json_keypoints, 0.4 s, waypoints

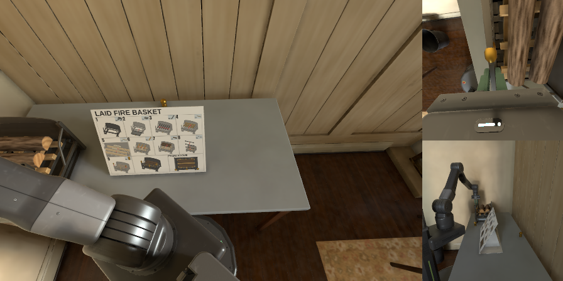R 623 187 224, -2 -1 -100, 64 -77 0, 12. Base. Camera -123 -54 810, 34 -43 -83, -78 -62 0
{"arm": {"points": [625.0, 188.5, 343.9, 612.7, 199.5, 224.0, 633.0, 175.2, 223.9]}, "base": [0.0, 0.0, 0.000]}

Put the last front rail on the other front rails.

{"arm": {"points": [623.3, 187.8, 317.5, 615.8, 195.3, 197.5, 628.6, 179.9, 197.4]}, "base": [0.0, 0.2, 0.000]}
